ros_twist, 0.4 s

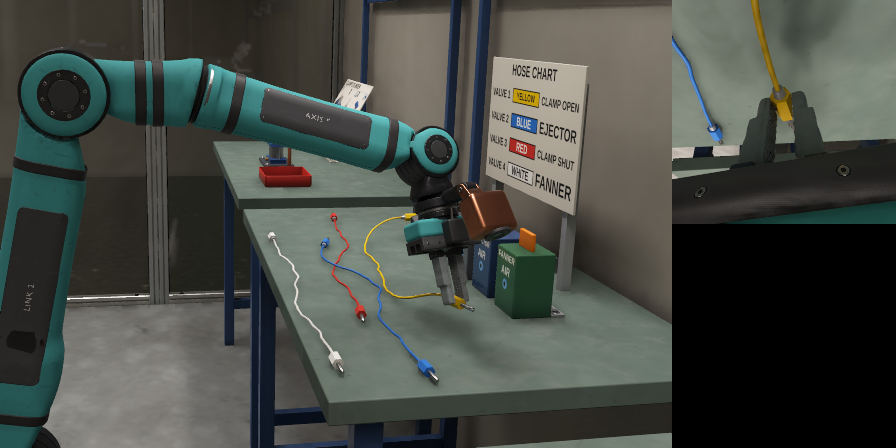R 719 159 64, 25 -34 -90, 80 60 0, 16. Camera 680 -1098 463, -12 97 -23, 99 12 3

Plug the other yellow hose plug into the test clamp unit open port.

twist: {linear: {x: -0.057, y: 0.191, z: 0.048}, angular: {x: -0.01, y: 0.00, z: 0.74}}
gripper: {position: 0.000}
